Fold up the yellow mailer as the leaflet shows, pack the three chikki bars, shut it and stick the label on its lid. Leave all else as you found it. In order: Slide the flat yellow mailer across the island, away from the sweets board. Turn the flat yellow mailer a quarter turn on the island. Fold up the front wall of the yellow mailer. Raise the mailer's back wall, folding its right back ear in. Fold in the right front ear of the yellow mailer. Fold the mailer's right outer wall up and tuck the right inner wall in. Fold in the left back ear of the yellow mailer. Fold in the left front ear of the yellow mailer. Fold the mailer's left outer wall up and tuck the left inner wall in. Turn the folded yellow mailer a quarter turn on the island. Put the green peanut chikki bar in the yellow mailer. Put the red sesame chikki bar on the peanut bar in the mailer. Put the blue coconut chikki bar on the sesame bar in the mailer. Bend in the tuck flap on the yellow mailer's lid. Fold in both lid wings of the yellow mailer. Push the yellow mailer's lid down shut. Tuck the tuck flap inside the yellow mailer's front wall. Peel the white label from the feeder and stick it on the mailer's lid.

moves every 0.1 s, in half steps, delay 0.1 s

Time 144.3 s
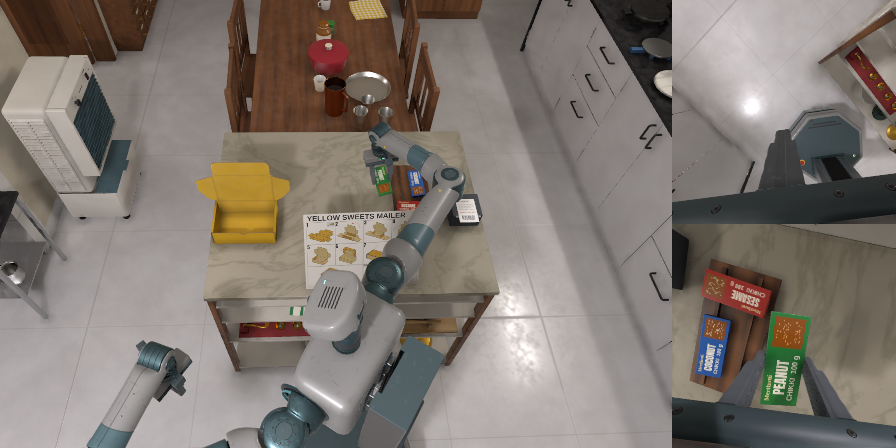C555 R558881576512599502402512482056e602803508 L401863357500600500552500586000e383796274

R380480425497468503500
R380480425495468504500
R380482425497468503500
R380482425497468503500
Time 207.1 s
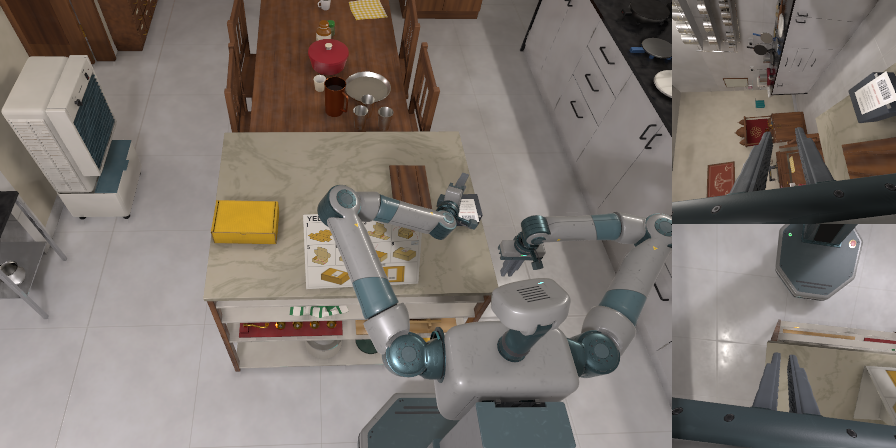C555 R658858459499600502400499499012e742783450 L622816525544523587501597474036e513770457

B496473500
B497478500
B498483500
B499489500
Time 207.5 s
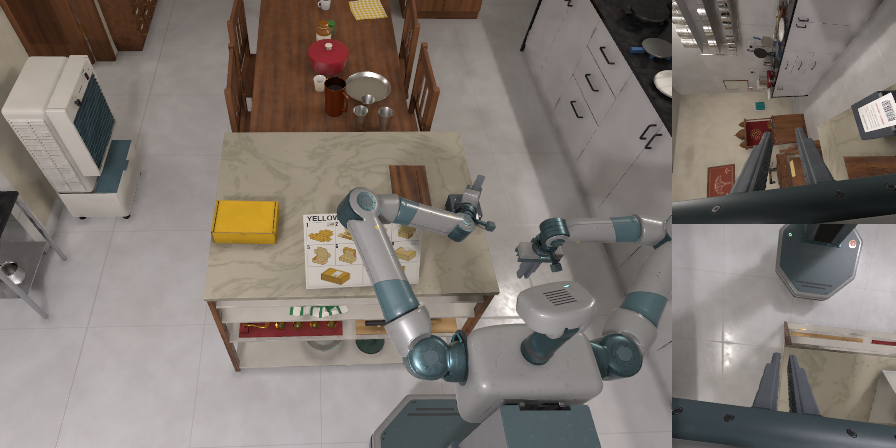C555 R671858457499600502400499499012e754783448 L635816524544523587501597474036e526770455

hold
hold
hold
hold
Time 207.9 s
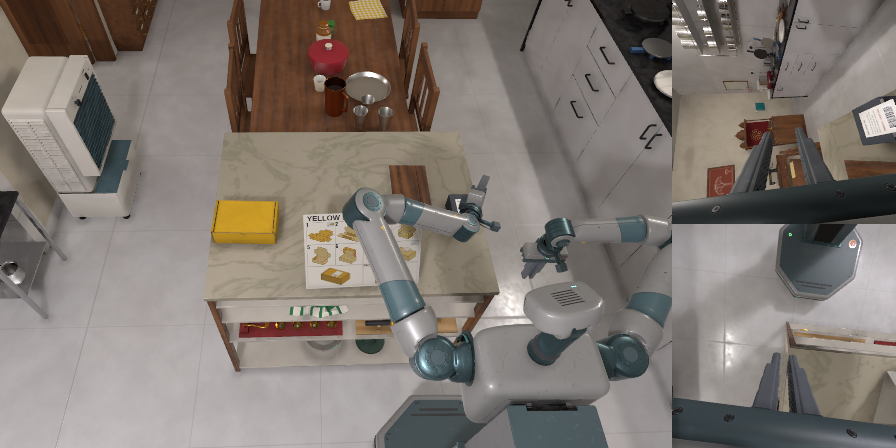C555 R673858457499600502400499499012e757783448 L637816524544523587501597474036e528770455

hold
hold
hold
hold
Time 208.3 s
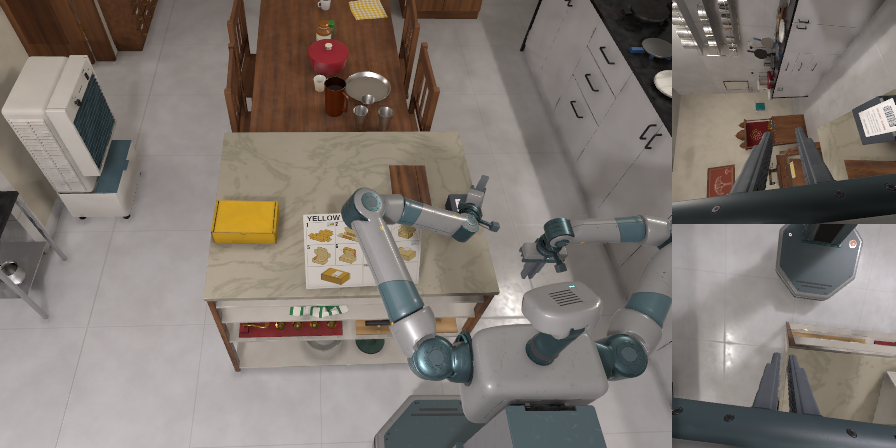C555 R673858457500600502400500499012e757783448 L637816524544523587501597474036e528770455

hold
L505538496
L511576496
L515610495e525590532
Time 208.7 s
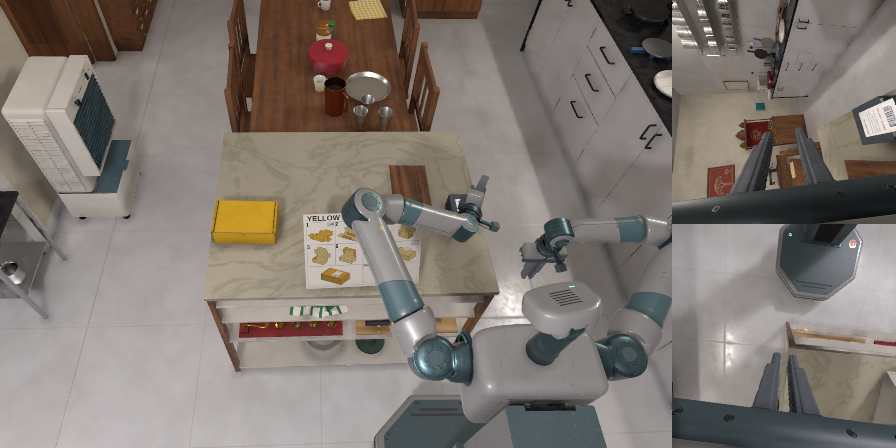C555 R673858457500600502400500499012e757783448 L637816524544523587501597474036e529771456

L518618497e529596531
L517620495e527598527
L519620494e531600524
L517620495e531602520
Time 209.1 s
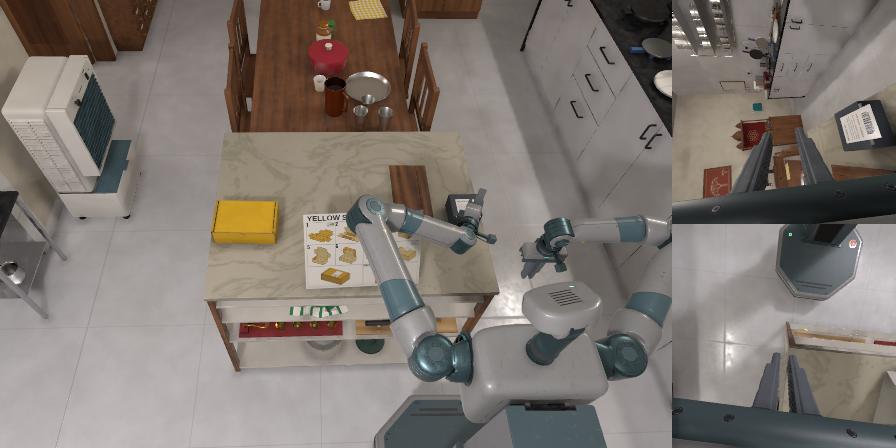C555 R673858457500600502400500499012e757783448 L640836523544523587501596474036e533786461

L517620495e534602515
L517622495500498500500e533602511
L517620495e533602506
L517620495e534600502
